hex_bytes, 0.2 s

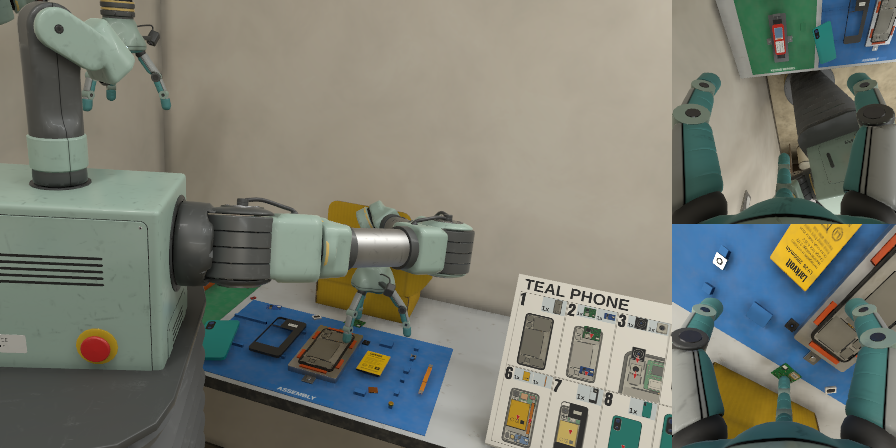R 124 630 1120, 4 99 -13, -98 6 21, 142, tips 0 -80 147, 69 40 147, -69 40 147. L -398 171 1110, 0 100 0, 100 0 7, 142, tips 0 82 147, 71 -41 147, -71 -41 147. Base. Camera 666, 2 33 94, 100 -7 0

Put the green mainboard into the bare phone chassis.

7F1800841800800800000800800800800800800800800800800800800800800800000800800800800800800800800800800800800
